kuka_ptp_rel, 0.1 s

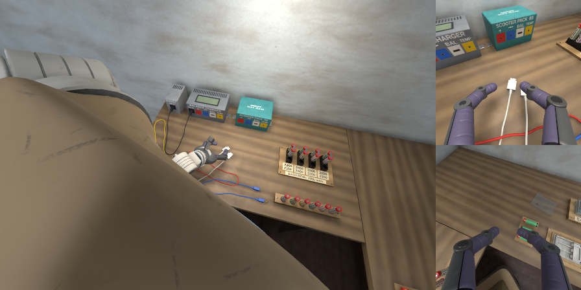R joints 27 46 -61 118 54 -96 132, 424 -378 1018, 52 -37 -77, -58 -82 0, 31, tips 0 -24 146, 0 24 146. L joints -30 26 -32 111 40 -26 107, 304 317 888, 80 14 -59, 17 -99 0, 40, tips 0 29 146, 0 -28 146. Torso joints 658. Base. Head 49 59. Camera 58 50 1512, 34 39 -86, 75 -66 0

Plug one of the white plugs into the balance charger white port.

R: GRIP(31.4)
L: PTP_REL {A1 0.30, A2 -0.87, A3 -0.62, A4 -0.37, A5 -0.05, A6 0.20, A7 -0.98}
L: GRIP(40.3)
